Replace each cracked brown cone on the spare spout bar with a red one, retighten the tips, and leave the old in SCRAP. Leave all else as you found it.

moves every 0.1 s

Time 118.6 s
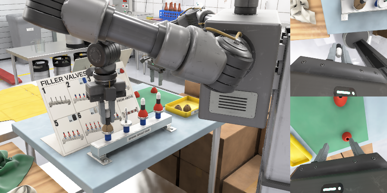C522 R517642655500600499445501584065e563548624 L471608460500600500590500543017e454516406

R490505523
R494507513
R498506506
R500504502
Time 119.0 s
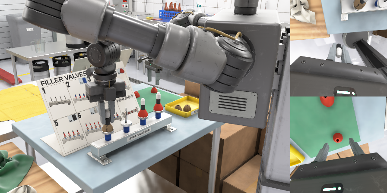C522 R514644662500600500445500584065e554552620 L470608460500600500590500543017e454516406

hold
hold
hold
R501505499500500500503
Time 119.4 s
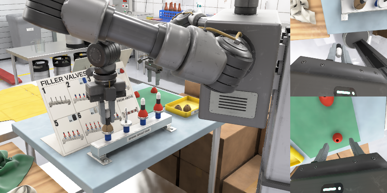C522 R514645662500600500445500584065e554552620 L471608460500600500590500543017e454516406

R502511499500500500493
R503518499
R502521499500500500487
R502521499
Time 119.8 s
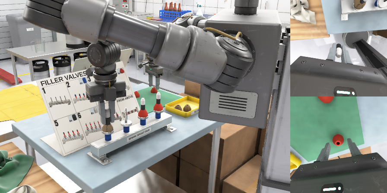C522 R515652661500600500445500584055e554556620 L471608460500600500590500543017e454516406

R500518500
R500512499
R500507499
hold
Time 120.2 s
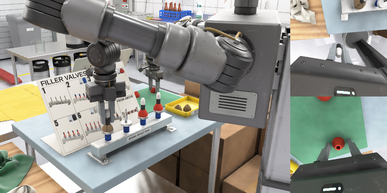C522 R515657661500600500445500584055e552560619 L471608460500600500590500543017e454516406

hold
R500500500500500500471
hold
hold
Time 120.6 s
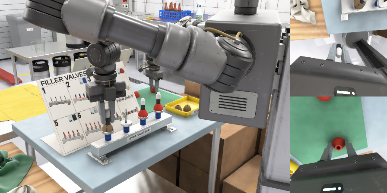C522 R515657661500600500445500584039e552561619 L471608460500600500590500543017e454516406

hold
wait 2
R500492500
R500484499
R501472494
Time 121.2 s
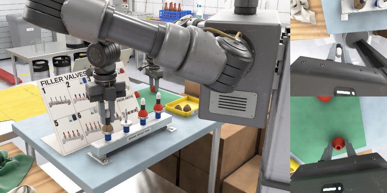C522 R515655661500600500445500584038e554558620 L470608460500600500590500543017e454516406

R501464487e520469510
R502462475e528468510
R503465463e531473510
R504471454e530480508
